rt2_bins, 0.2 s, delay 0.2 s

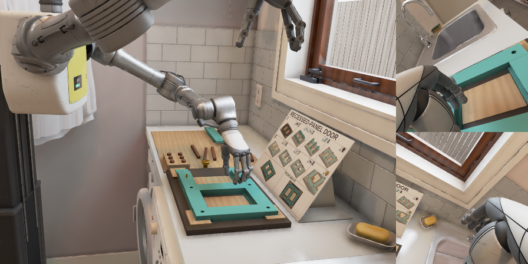R 626 -316 527, 0 0 -100, 99 -10 0, 104, tips 9 -10 133, 25 112 135, 7 113 135, -11 113 131. L 618 -47 90, 0 -1 -100, -42 91 -1, 50, tips 13 -17 134, 25 -84 136, 6 -84 136, -11 -84 131. Base. Camera 423 -1147 560, 7 96 -28, 100 -6 5

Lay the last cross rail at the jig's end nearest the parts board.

0 128 128 128 128 128 128 0 128 128 128 128 128 128 128 128 128 128 128 128 130 167 128 127 127 150 131 128 128 128 128 128 128 128 128 128 128 128 128 128 128 128
